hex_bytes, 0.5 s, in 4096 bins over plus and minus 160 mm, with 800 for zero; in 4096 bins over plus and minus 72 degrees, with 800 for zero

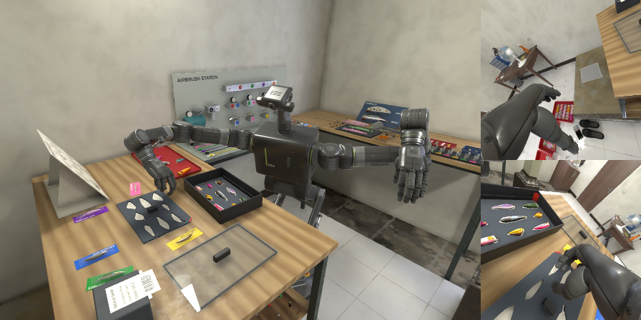R -293 524 882, 0 100 1, 86 0 -50, 27, tips 15 26 124, 24 67 125, 6 68 126, -10 40 66, -22 39 60. L 495 408 697, 0 100 0, 36 0 93, 96, tips 15 12 123, 21 -106 124, 4 -106 125, -13 -107 122, -28 -104 102. Base. Camera 625, 0 41 91, 100 0 0

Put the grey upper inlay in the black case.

5A852E9787FB7FF9DFB8D8008008008008008008008008008008008008008008008058027FD800800800000800800800800800800800800800800800800800800800800800800
